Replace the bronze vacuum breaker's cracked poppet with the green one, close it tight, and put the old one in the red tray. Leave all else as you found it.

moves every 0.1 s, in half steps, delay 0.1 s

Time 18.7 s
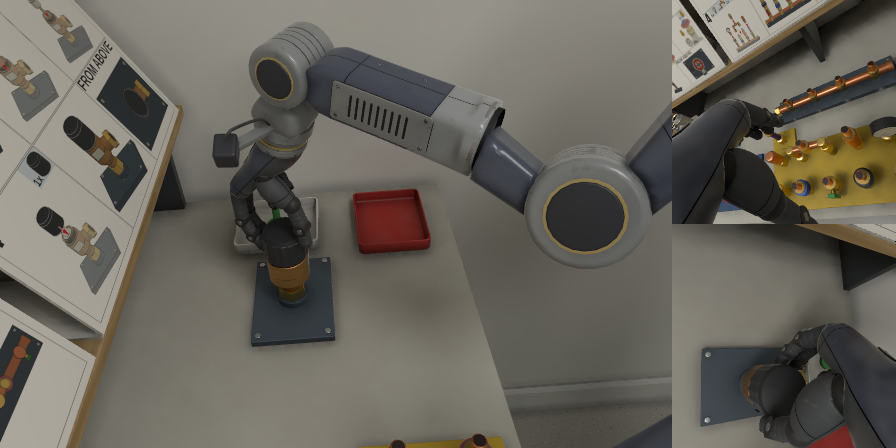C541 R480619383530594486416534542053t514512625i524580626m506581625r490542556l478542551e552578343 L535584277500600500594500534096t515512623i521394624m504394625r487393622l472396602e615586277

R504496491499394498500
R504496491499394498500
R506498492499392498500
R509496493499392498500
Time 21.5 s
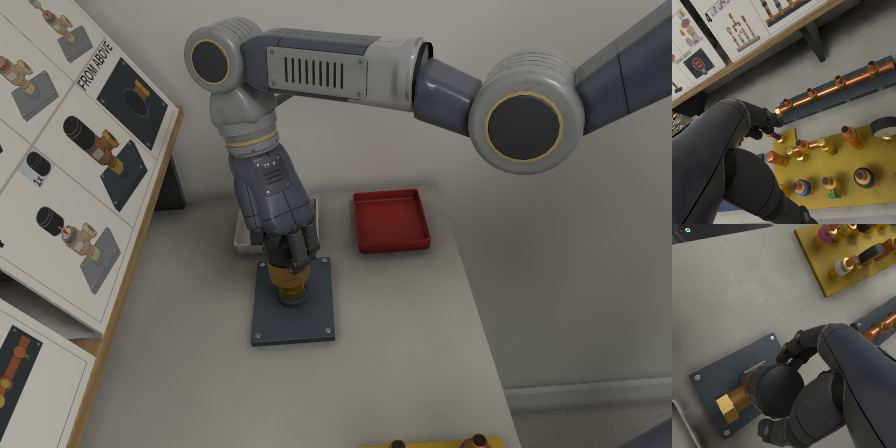C541 R480619382484594530544534417061t515508625i524584625m506584625r490543556l478542551e543565360 L535584277500600500594500534096t515512623i521394624m504394625r487393622l472396602e615586277

R497498497500598500500t500498500i499504500m500504500r500499504l500499503
R498498499500606500500r500498506l501498505
R498498501500606500500i500499500r500499505l500499504
R498498501500606500500
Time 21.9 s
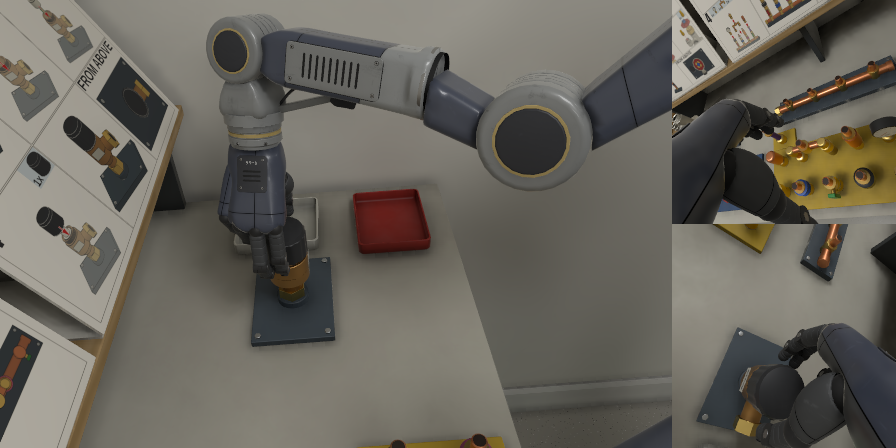C541 R480619383512594532468534412069t515505625i523589625m506589625r490541563l478539557e546570356 L535584277500600500594500534096t515512623i521394624m504394625r487393622l472396602e615586277

R498498501500608500500r500500502
R499498502502608499500r500500502l501500501
R499498504502606499500e513518465
R500498506501606502500
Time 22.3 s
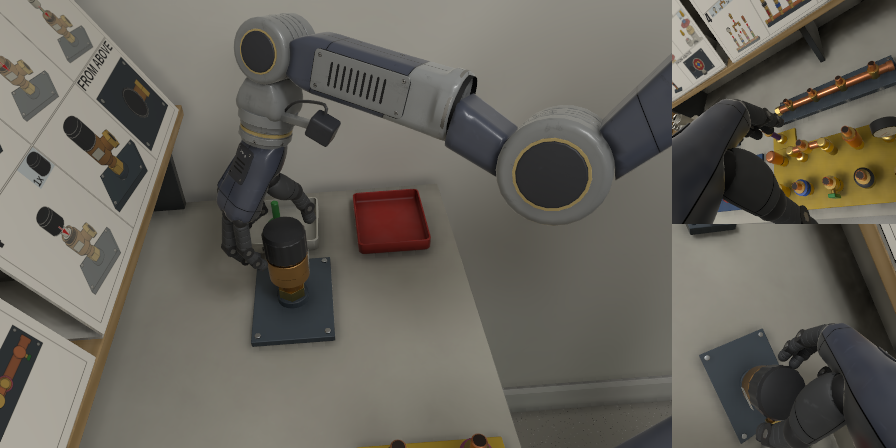C541 R480619383531594516418535455069t515505625i523589625m506589625r490541566l479539559e549574352 L535584277500600500594500534096t515512623i521394624m504394625r487393622l472396602e615586277

R502498506501606502500
R503498503500608500500
R505498503500608500500
R505496505502606499500
